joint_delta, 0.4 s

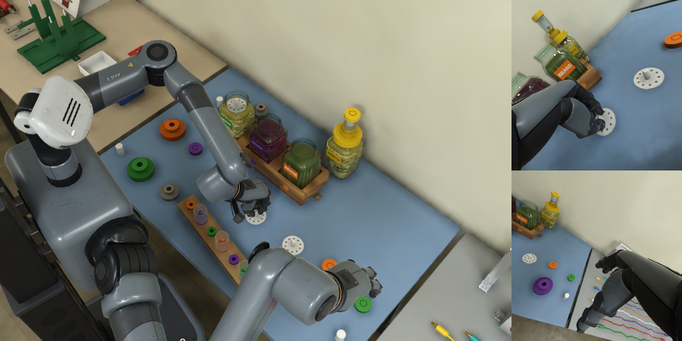R joints -39 76 83 121 100 -97 12, 338 -503 330, 0 0 -100, 100 0 0, 96, tips 17 -13 122, 29 106 123, 6 107 125, -18 107 121. L joints 93 24 -85 101 -125 83 -78, 438 -125 30, 1 -1 -100, -100 -1 -1, 6, tips 17 -35 123, 25 -58 125, 6 -57 125, -13 -40 67. Torso joints 549. Base. Camera -1 -706 1207, 35 47 -81, 81 -58 1

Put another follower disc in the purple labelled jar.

L502501502500502501499494t501492498i500503499m500503498r500500497 B500500500
